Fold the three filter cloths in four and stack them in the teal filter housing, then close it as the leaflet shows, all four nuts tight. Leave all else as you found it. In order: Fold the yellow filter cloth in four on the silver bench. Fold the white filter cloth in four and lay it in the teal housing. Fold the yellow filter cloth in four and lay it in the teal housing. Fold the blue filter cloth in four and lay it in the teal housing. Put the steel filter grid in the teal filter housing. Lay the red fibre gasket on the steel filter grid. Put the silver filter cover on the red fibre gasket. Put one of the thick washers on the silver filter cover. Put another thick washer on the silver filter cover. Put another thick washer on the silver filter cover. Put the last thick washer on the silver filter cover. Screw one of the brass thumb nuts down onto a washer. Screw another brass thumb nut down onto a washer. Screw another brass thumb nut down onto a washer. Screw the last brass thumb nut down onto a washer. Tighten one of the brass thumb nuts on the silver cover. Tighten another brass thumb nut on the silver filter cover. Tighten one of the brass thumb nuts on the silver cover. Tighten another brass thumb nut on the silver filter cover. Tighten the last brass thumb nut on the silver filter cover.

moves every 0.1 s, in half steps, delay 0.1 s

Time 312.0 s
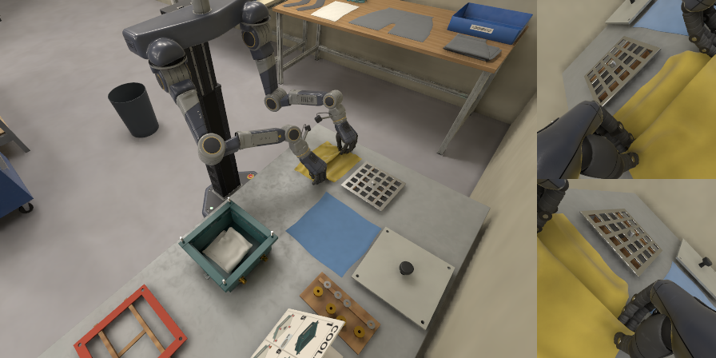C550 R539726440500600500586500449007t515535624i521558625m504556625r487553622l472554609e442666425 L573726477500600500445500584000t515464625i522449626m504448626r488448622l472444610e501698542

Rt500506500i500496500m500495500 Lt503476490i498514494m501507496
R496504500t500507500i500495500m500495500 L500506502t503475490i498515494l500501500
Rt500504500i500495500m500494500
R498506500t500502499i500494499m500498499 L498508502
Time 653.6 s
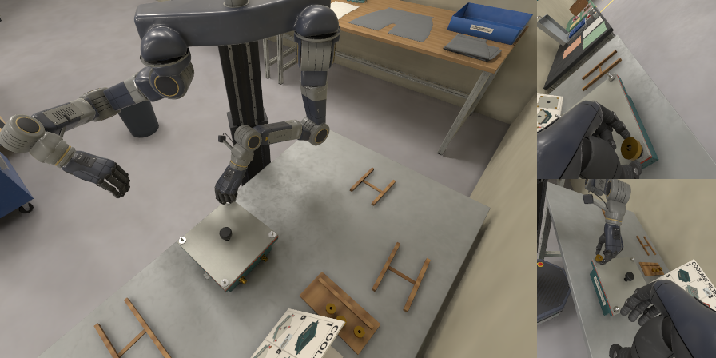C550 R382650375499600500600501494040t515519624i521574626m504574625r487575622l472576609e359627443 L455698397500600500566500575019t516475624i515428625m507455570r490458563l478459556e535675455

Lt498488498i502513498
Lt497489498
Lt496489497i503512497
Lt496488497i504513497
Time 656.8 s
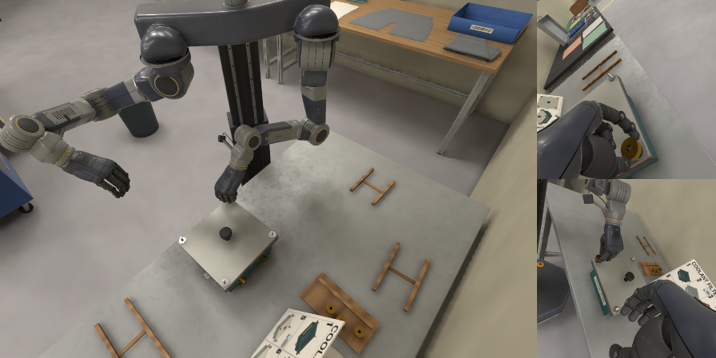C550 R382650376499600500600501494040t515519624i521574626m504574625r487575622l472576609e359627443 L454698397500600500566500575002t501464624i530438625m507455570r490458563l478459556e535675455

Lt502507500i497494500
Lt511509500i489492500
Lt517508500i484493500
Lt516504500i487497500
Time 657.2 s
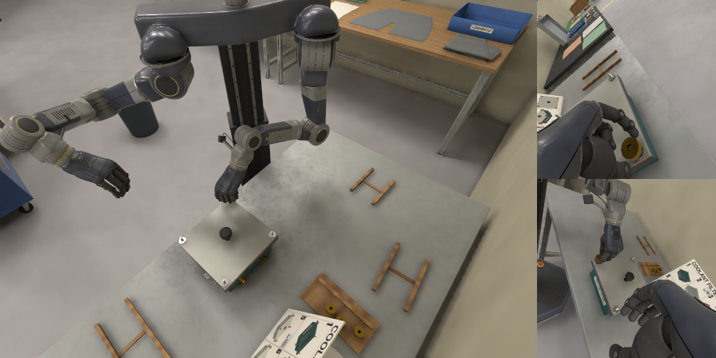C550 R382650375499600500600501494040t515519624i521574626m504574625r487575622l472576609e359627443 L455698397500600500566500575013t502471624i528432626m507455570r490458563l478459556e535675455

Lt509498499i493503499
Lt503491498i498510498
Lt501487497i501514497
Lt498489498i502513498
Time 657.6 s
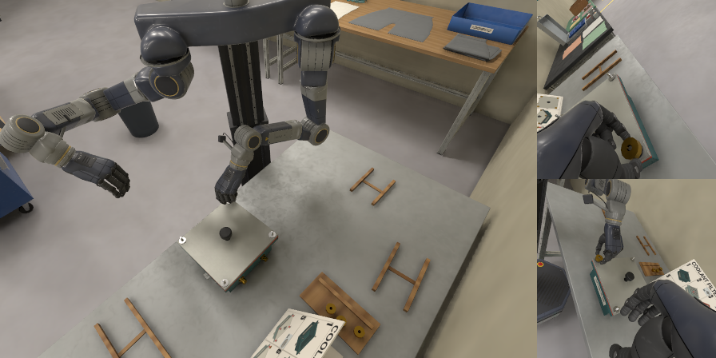C550 R382650375499600500600501494040t515519624i521574626m504574625r487575622l472576609e359627443 L455698397500600500566500575014t517472623i515431625m507455570r490458563l478459556e535675455

Lt497490498
Lt497489498i503512497
Lt496488497i504513496
Lt495487497i505513496
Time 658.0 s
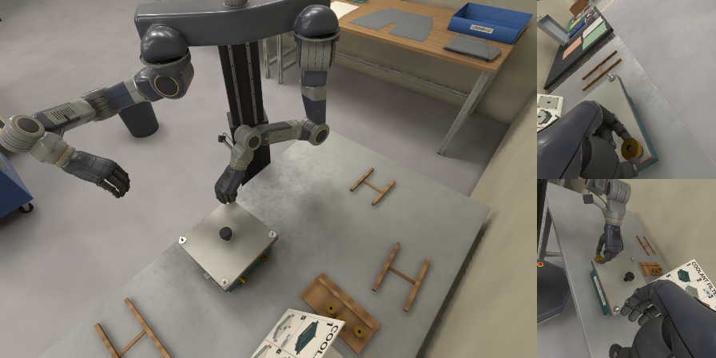C550 R382650376499600500600501494040t515519624i521574626m504574625r487575622l472576609e359627443 L454698397500600500566500575012t514471624i516432626m507455570r490458563l478459556e535675455

Lt494486497i505514496
Lt495485498i504515497
Lt497485498i503516497
Lt500486498
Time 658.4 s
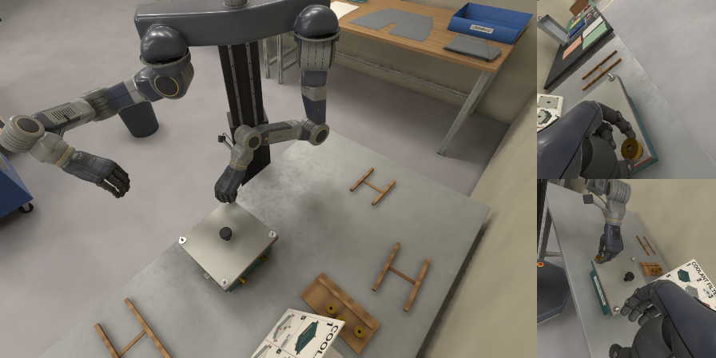C550 R382650375499600500600501494040t515519624i521574626m504574625r487575622l472576609e359627443 L454698397500600500566500575007t505467624i525434626m507455570r490458563l478459556e535675455

Lt496499500i504504499
Lt495502500i504501499
Lt495504500i504499499
Lt499506500i499496500
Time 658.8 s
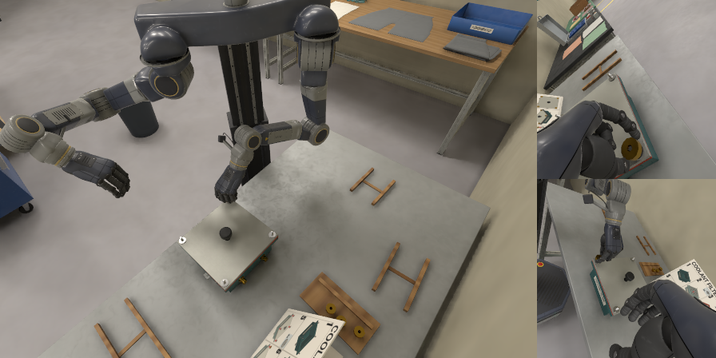C550 R382650375499600500600501494040t515519624i521574626m504574625r487575622l472576609e359627443 L455698397500600500566500575005t499466624i532437625m507455570r490458563l478459556e535675455

Lt507508500i492493500
Lt515509500i485492500
Lt517506500i484495500
Lt512501500i490500500
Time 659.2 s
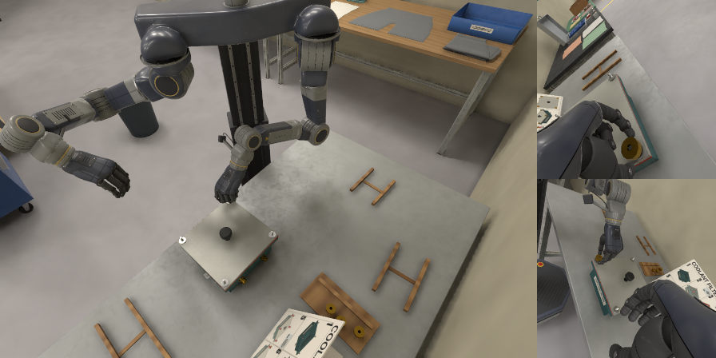C550 R382650375499600500600501494040t515519624i521574626m504574625r487575622l472576609e359627443 L455698397500600500566500575018t508474624i521429625m507455570r490458563l478459556e535675455

Lt506493499i497507499
Lt502487498i501513498
Lt501487497i502514497
Lt497489497
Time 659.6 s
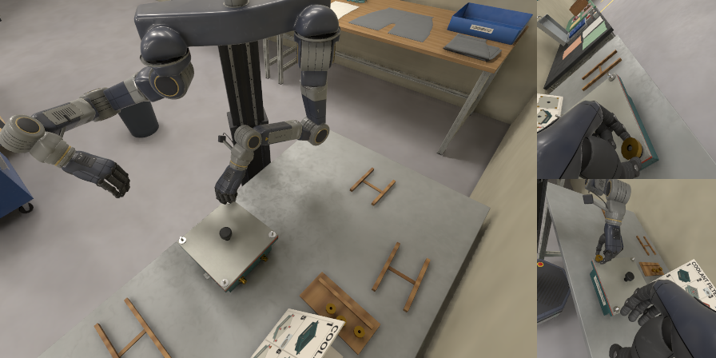C550 R382650375499600500600501494040t515519624i521574626m504574625r487575622l472576609e359627443 L455698397500600500566500575012t516471624i515432625m507455570r490458563l478459556e535675455

Li502512497
Lt496489497i504513497
Lt495488498i505513497
L502500502t494487498i506514497
Lt495486497i505515496
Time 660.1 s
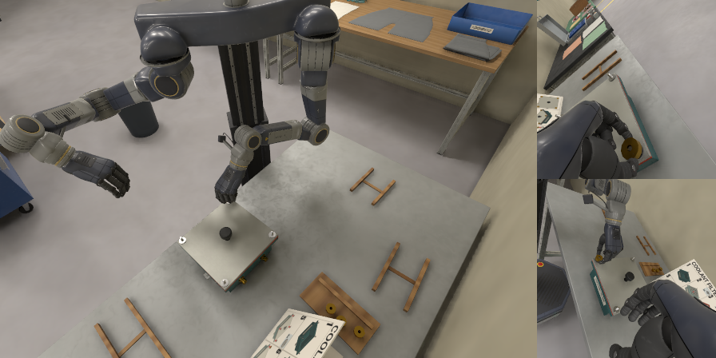C550 R382650375499600500600501494040t515519624i521574626m504574625r487575622l472576609e359627443 L455698397500600500566500575011t511470624i520432626m507455570r490458563l478459556e535675455

Lt497485497i504516496
Lt499485498i501516496
hold
Lt495501500i502501500
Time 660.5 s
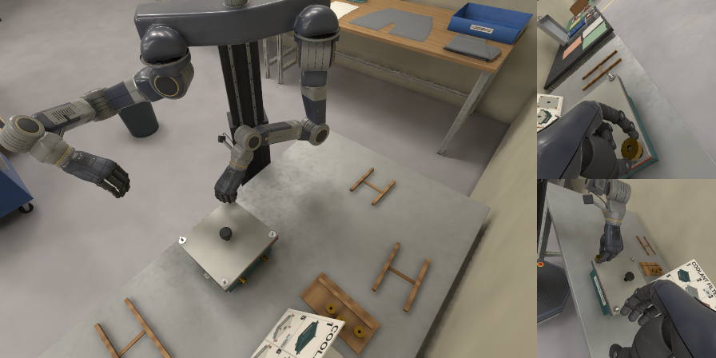C550 R382650375499600500600501494040t515519624i521574626m504574625r487575622l472576609e359627443 L454698397500600500566500575003t502464624i529437625m507455570r490458563l478459556e535675455

Lt495504500i504499500
Lt497505500i502497500
Lt504508500i496494500
Lt512509500i488492500
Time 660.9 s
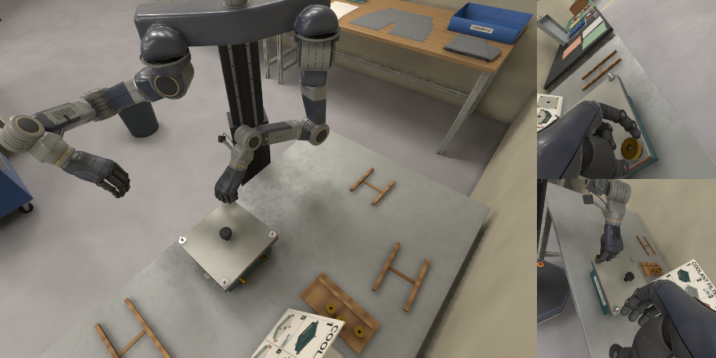C550 R382650375499600500600501494040t515519624i521574626m504574625r487575622l472576609e359627443 L455699397500600500566500575007t497467624i533436625m507455570r490458563l478459556e535675455

Lt517508500i483493500
Lt514503500i487498500
Lt508496499i494504499
Lt503489498i500511498
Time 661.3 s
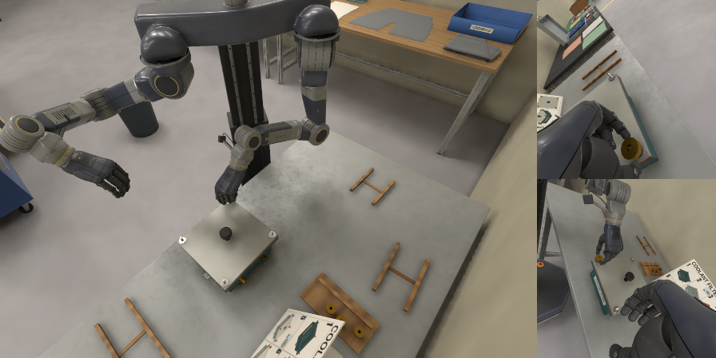C550 R382650375499600500600501494040t515519624i521574626m504574625r487575622l472576609e359627443 L455699397500600500566500575019t515475624i515428625m507455570r490458563l478459556e535675455

Lt501486497i502514497
Lt498489498i502513498
Lt497489498
Lt496489498i503513497
Lt496488497i505513496
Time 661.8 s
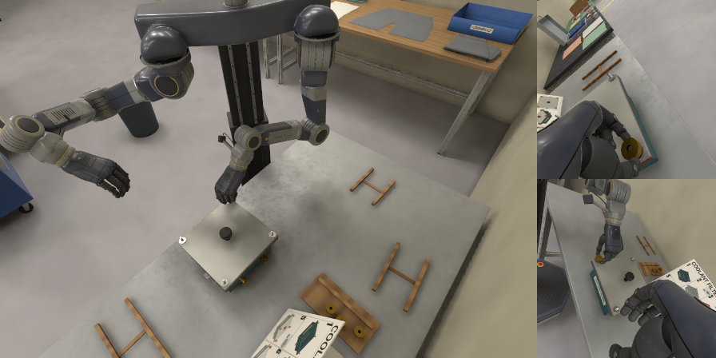C550 R382650375499600500600501494040t515519624i521574626m504574625r487575622l472576609e359627443 L454698397500600500566500575012t515471624i515432626m507455570r490458563l478459556e535675455

Lt495487497i506514496
Lt495486497i505515496
Lt496485498i504515497
Lt498485498i502516496
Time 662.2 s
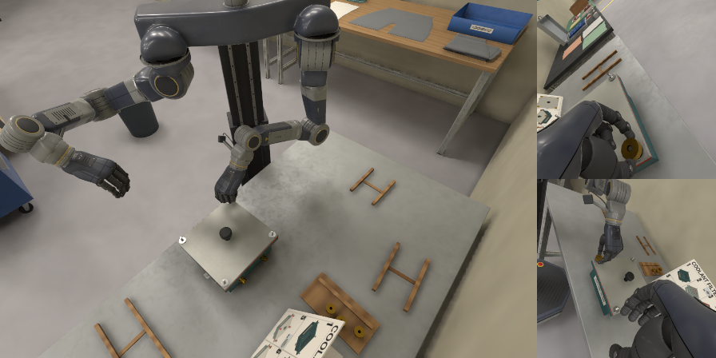C550 R382650375499600500600501494040t515519624i521574626m504574625r487575622l472576609e359627443 L454698397500600500566500575009t507468624i524434625m507455570r490458563l478459556e535675455

Lt500486498
Lt496499500i503503500
Lt495503500i504500500
Lt495504500i503499500
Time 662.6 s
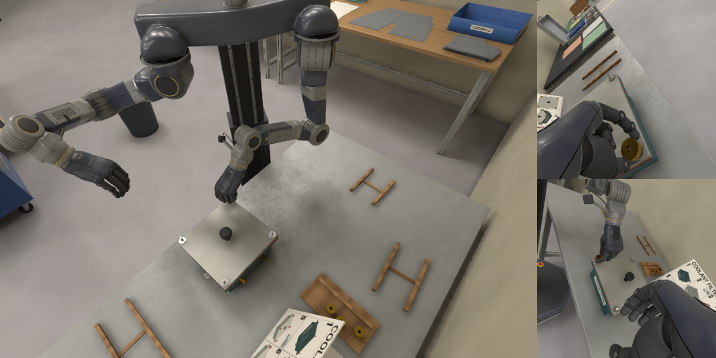C550 R382650375499600500600501494040t515519624i521574626m504574625r487575622l472576609e359627443 L454698397500600500566500575004t500464624i531437626m507455570r490458563l478459556e535675455

Lt500507500i498495499
Lt509509500i490492500
Lt516508500i484492500
Lt517506500i485495500
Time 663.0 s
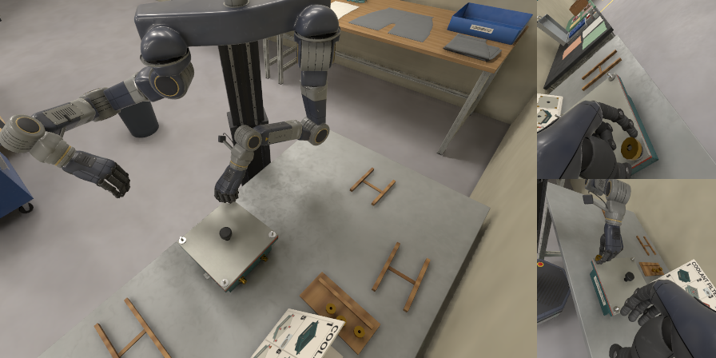C550 R382650375499600500600501494040t515519624i521574626m504574625r487575622l472576609e359627443 L455699397500600501566500575015t503472624i526431625m507455570r490458563l478459556e535675455

Lt511499499i492502499
Lt505492499i498509499
Lt501486498i501514498
Lt498488498i502513498
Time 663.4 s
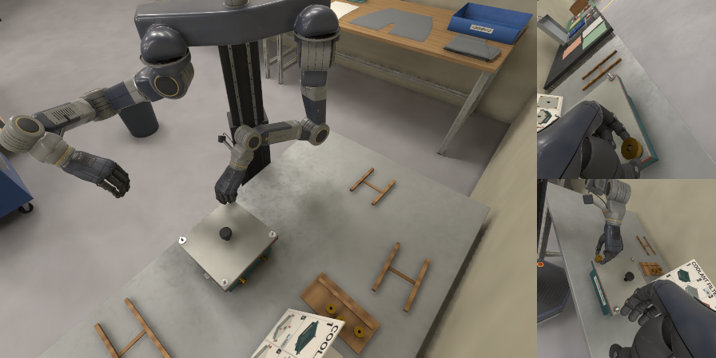C550 R382650375499600500600501494040t515519624i521574626m504574625r487575622l472576609e359627443 L455698397500600500566500575014t517472624i515431625m507455570r490458563l478459556e535675455

Lt497489497
Lt497489497i503513497
Lt496488497i504513496
Lt495488497i505514496
Lt495486497i506514496
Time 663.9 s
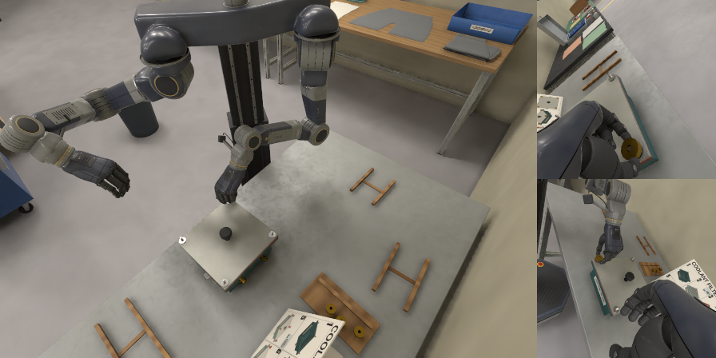C550 R382650376499600500600501494040t515519624i521574626m504574625r487575622l472576609e359627443 L454698397500600500566500575012t514471624i517432625m507455570r490458563l478459556e535675455

Lt496485498i505515497
Lt497485498i503515497
Lt499485498i500515496
Lt495498500i502504499
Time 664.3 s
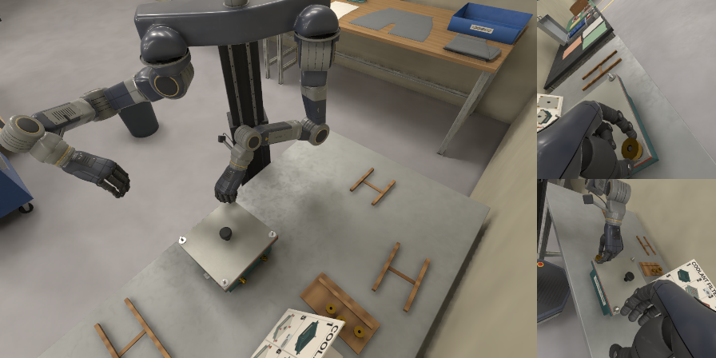C550 R382650375499600500600501494040t515519624i521574626m504574625r487575622l472576609e359627443 L454698397500600500566500575007t504467624i527435626m507455570r490458563l478459556e535675455

Lt495501500i503501499
Lt495504500i504499500
Lt499505500i501497500
Lt506508500i494494500
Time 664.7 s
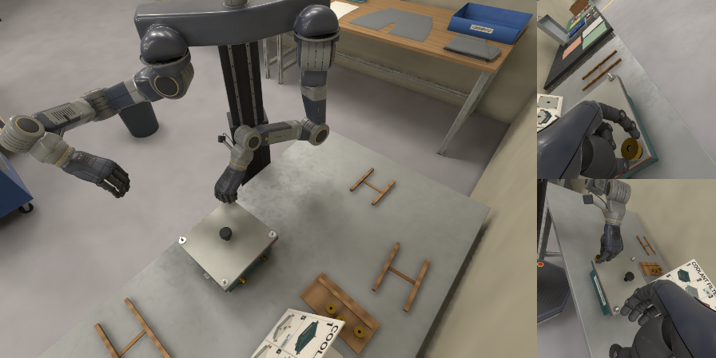C550 R382650375499600500600501494040t515519624i521574626m504574625r487575622l472576609e359627443 L454699397500600500566500575005t498466624i532437625m507455570r490458563l478459556e535675455

Lt514509500i486492500
Lt517507500i483494500
Lt513502500i489499500
Lt507495499i496506499
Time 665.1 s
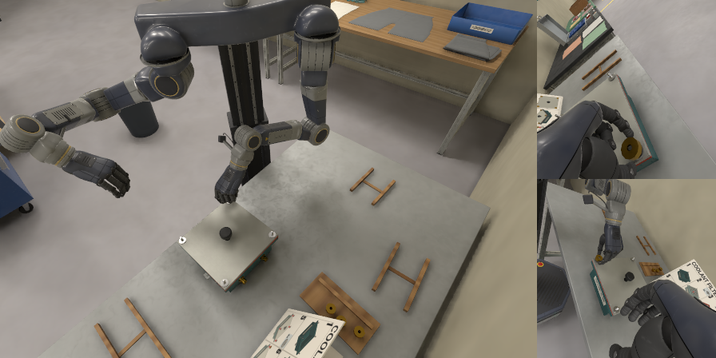C550 R382650375499600500600501494040t515519624i521574626m504574625r487575622l472576609e359627443 L455699397500600500566500575018t510475624i519428625m507455570r490458563l478459556e535675455

Lt502488498i501512498
Lt501486497i502514497
Lt498489498
Lt497489497
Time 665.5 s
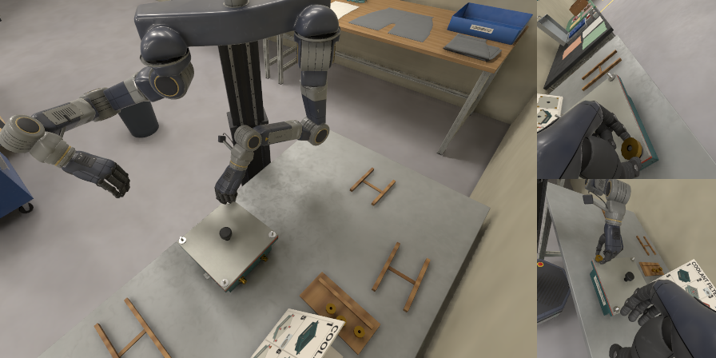C550 R382650375499600500600501494040t515519624i521574626m504574625r487575622l472576609e359627443 L455699397500600500566500575013t517471624i515432625m507455570r490458563l478459556e535675455

Lt496489497i504513497
Lt495488497i505513497
Lt494487498i505514497
Lt495486498i505515497
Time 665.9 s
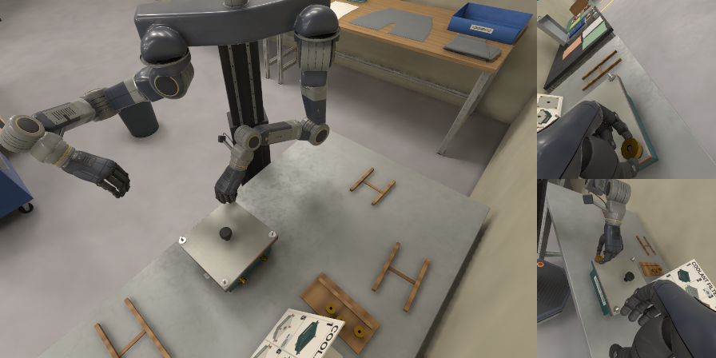C550 R382650375499600500600501494040t515519624i521574626m504574625r487575622l472576609e359627443 L454698397500600500566500575012t511470624i520432625m507455570r490458563l478459556e535675455

Lt497485498i504515497
Lt499485498i502516497
Lt501486498i499515496
Lt495500500i502502499
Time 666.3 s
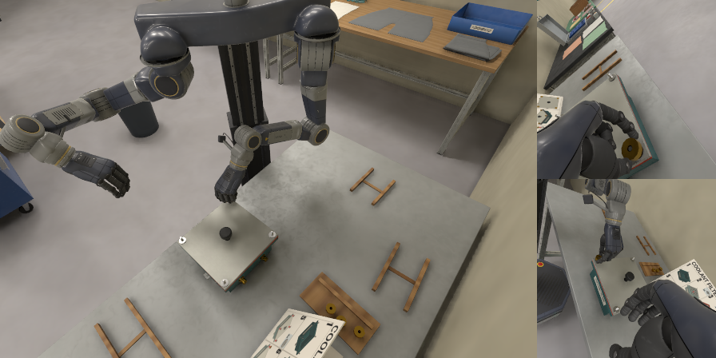C550 R382650375499600500600501494040t515519624i521574626m504574625r487575622l472576609e359627443 L454698397500600500566500575004t503465624i529437626m507455570r490458563l478459556e535675454

Lt494503500i504499499
Lt496505500i503498500
Lt502507500i497495500
Lt511509500i489492500
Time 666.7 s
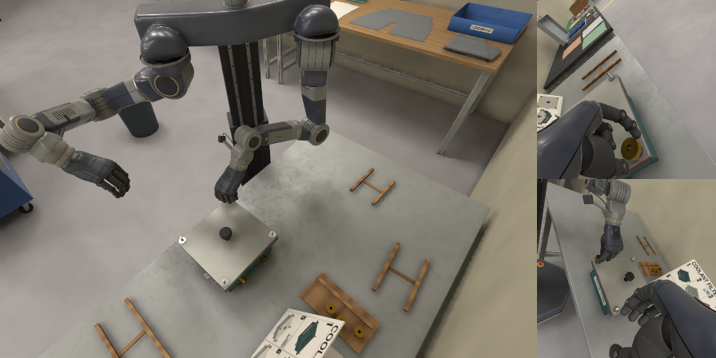C550 R382650375499600500600501494040t515519624i521574626m504574625r487575622l472576609e359627443 L455699397500600501566500575007t497468624i533436625m507455570r490458563l478459556e535675455

Lt517508500i483493500
Lt516504500
Lt509498499i493503499
Lt504491498i499510498
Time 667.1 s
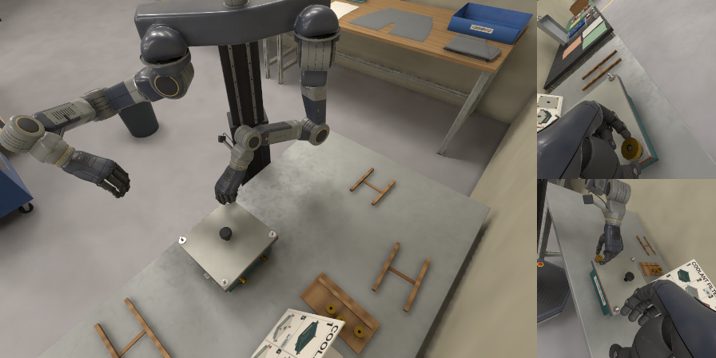C550 R382650375499600500600501494040t515519624i521574626m504574625r487575622l472576609e359627443 L455699397500600500566500575019t515475624i516428625m507455570r490458563l478459556e535675455

Lt501486497i501514498
Lt498488498i502513498
Lt497489498
Lt497489497i503513497
Lt496488497i504513496
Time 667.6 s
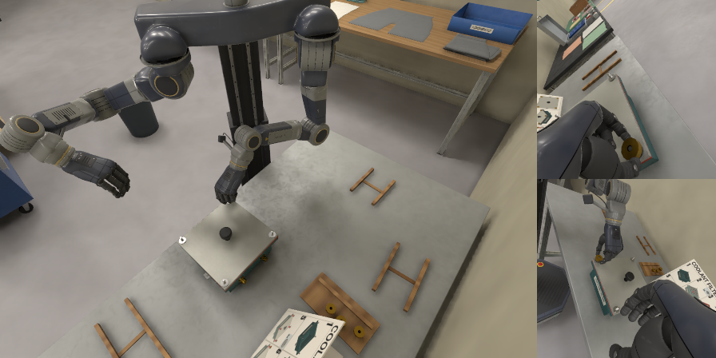C550 R382650375499600500600501494040t515519624i521574626m504574625r487575622l472576609e359627443 L454698397500600500566500575013t515471624i516432625m507455570r490458563l478459556e535675455

Lt495487497i505514496
Lt494486497i505514496
Lt496485498i505515497
Lt498485498i503516497
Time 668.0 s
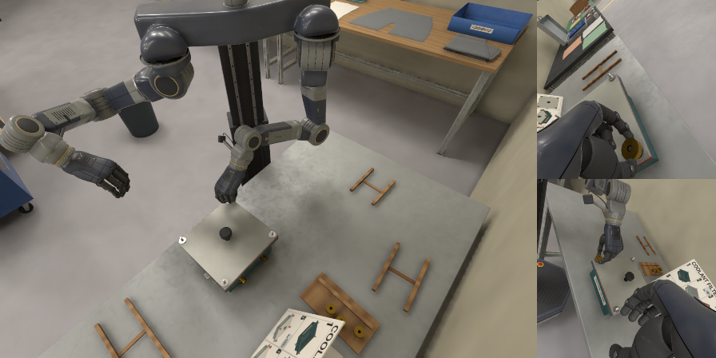C550 R382650375499600500600501494040t515519624i521574626m504574625r487575622l472576609e359627443 L454698397500600500566500575010t509469624i522433625m507455570r490458563l478459556e535675455

Lt500486498
Lt495499500i502503499
Lt494502500i503500499
Lt495503500i504499499
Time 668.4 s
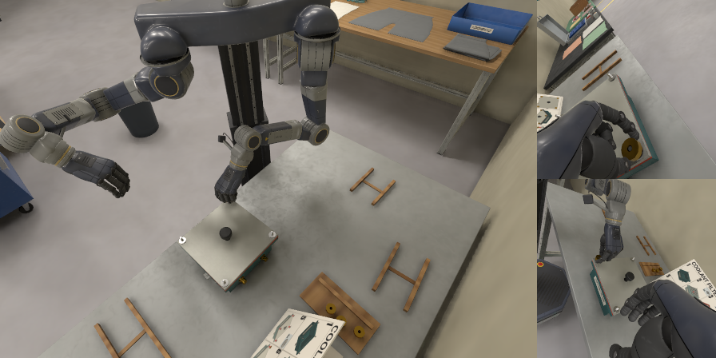C550 R382650376499600500600501494040t515519624i521574626m504574625r487575622l472576609e359627443 L454698397500600500566500575003t501464624i530437626m507455570r490458563l478459556e535675455

Lt500506500i500497500
L502500502t508508500i493493500
Lt515509500i485492500
Lt517507500i484494500
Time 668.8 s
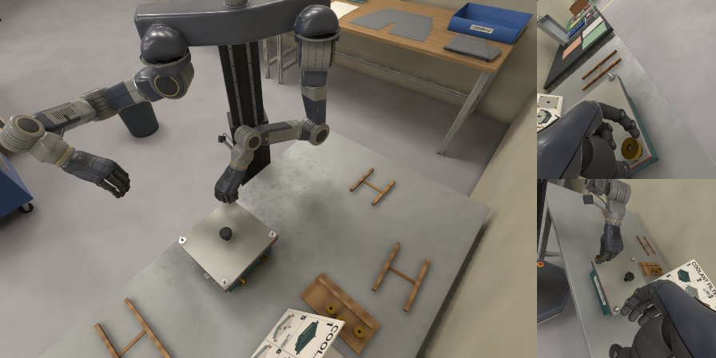C550 R382650375499600500600501494040t515519624i521574626m504574625r487575622l472576609e359627443 L455699397500600500566500575009t498469624i532435625m507455570r490458563l478459556e535675455

Lt512501500i490500500
Lt506493499i497507499
Lt502487498i501513498
Lt500486497i501514498
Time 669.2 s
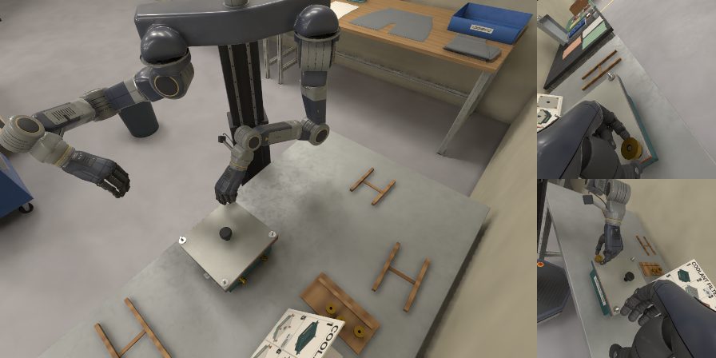C550 R382650375499600500600501494040t515519624i521574626m504574625r487575622l472576609e359627443 L455699397500600501566500575016t517474624i515430625m507455570r490458563l478459556e535675455

Lt497489497
Lt496489497i502512497
Lt496489497i504513496
Lt495488497i506513496
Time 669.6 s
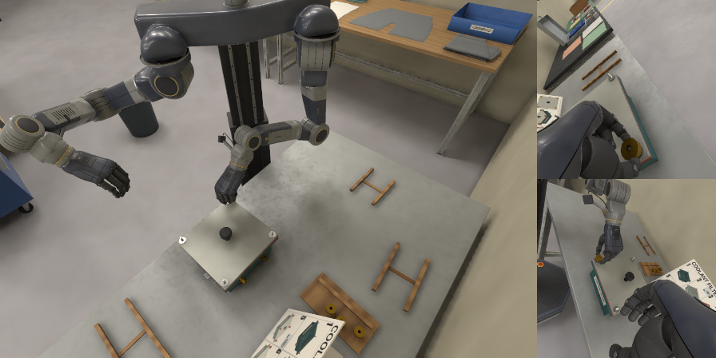C550 R382650376499600500600501494040t515519624i521574626m504574625r487575622l472576609e359627443 L454699397500600500566500575012t515471624i515432626m507455570r490458563l478459556e535675455

Lt495486497i506514496
Lt495485498i505514497
Lt497485498i503515497
Lt499485498i501516496
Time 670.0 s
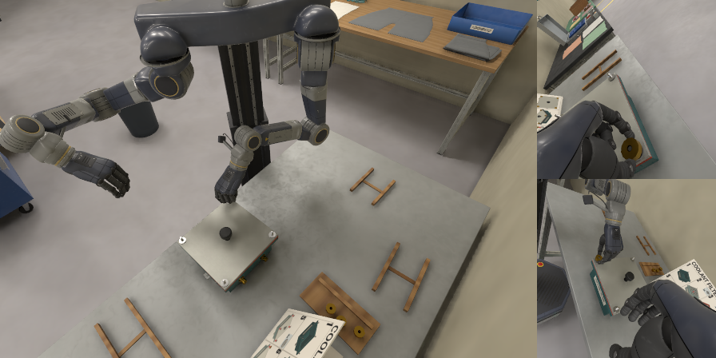C550 R382650375499600500600501494040t515519624i521574626m504574625r487575622l472576609e359627443 L454699397500600500566500575010t508469624i523433625m507455570r490458563l478459556e535675455

hold
Lt495500500i503502499
Lt494503500i504499500
Lt496505500i502498500
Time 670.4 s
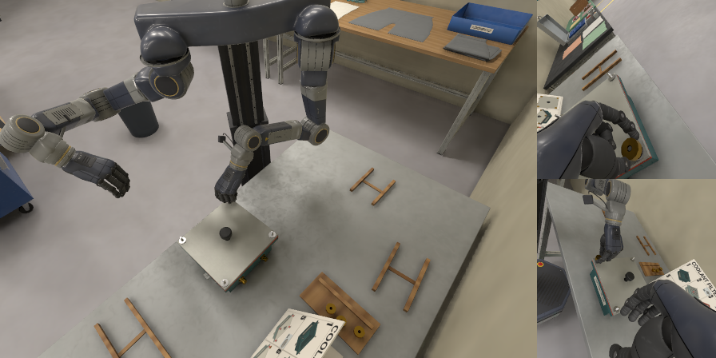C550 R382650375499600500600501494040t515519624i521574626m504574625r487575622l472576609e359627443 L454699397500600500566500575003t501464624i530437625m507455570r490458563l478459556e535675455

Lt504508500i496494500
Lt513509500i488492500
Lt518508500i484493500
Lt514503500i487498500
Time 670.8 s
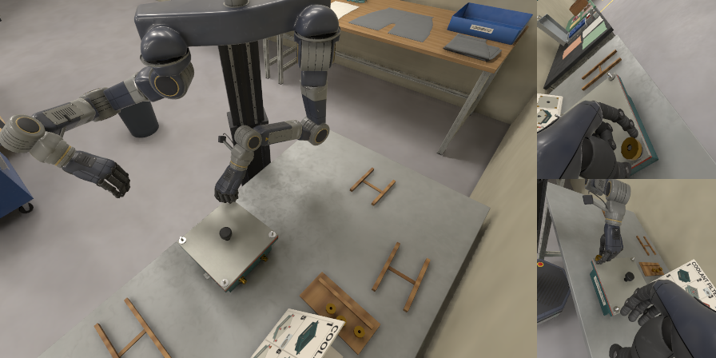C550 R382650375499600500600501494040t515519624i521574626m504574625r487575622l472576609e359627443 L455699397500600501566500575014t503472624i527431625m507455570r490458563l478459556e535675455

Lt508497499i494504499
Lt503489498i500511498
Lt501486497i502514497
Lt498489498i502513498
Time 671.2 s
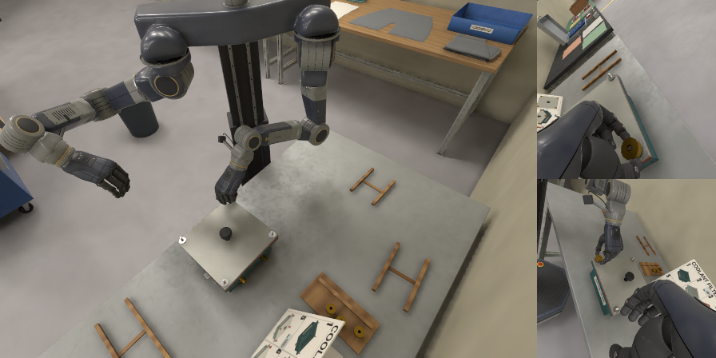C550 R382650375499600500600501494040t515519624i521574626m504574625r487575622l472576609e359627443 L455699397500600500566500575014t517472624i515431625m507455570r490458563l478459556e535675455

Lt497489498
Lt496489497i503513497
Lt495488497i504513496
Lt494487497i505514496
Lt495486497i506514496
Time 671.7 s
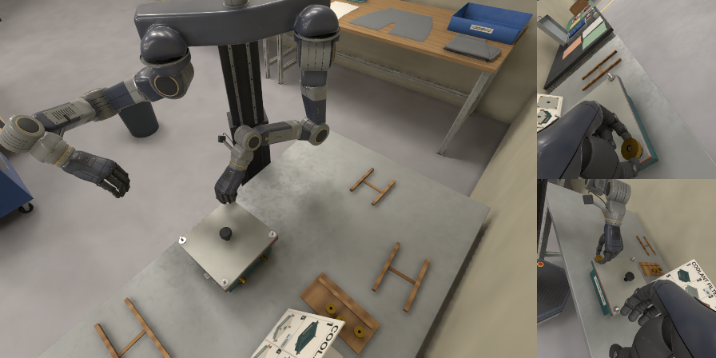C550 R382650376499600500600501494040t515519624i521574626m504574625r487575622l472576609e359627443 L454699397500600500566500575012t513471624i517432625m507455570r490458563l478459556e535675455

Lt496485498i504515497
Lt498485498i502516496
Lt500486498
Lt495499500i503503499
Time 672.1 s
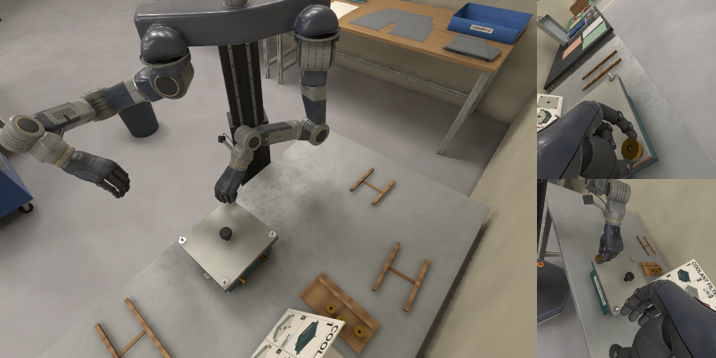C550 R382650375499600500600501494040t515519624i521574626m504574625r487575622l472576609e359627443 L454699397500600500566500575006t503466624i527435626m507455570r490458563l478459556e535675455

Lt494503500i504500500
Li504499500
Lt501507500i499496500
Lt510509500i491493500
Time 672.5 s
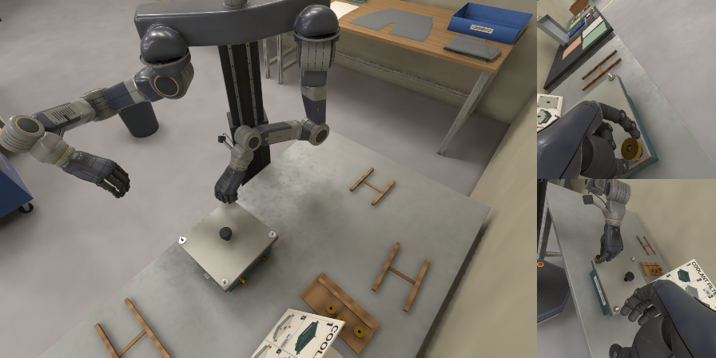C550 R382650375499600500600501494040t515519624i521574626m504574625r487575622l472576609e359627443 L455699397500600500566500575006t497466624i532436625m507455570r490458563l478459556e535675455

Lt516509500i484492500
Lt517506500i485495500
Lt510499499i491501499
Lt505492499i498509499
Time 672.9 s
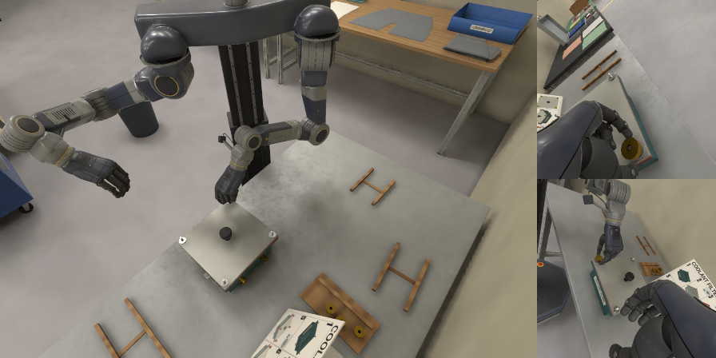C550 R382650375499600500600501494040t515519624i521574626m504574625r487575622l472576609e359627443 L455699397500600500566500575019t512476624i517428625m507455570r490458563l478459556e535675455

Lt501486498i501514498
Lt498488498i502513498
Li502512497
Lt497489497i503512497
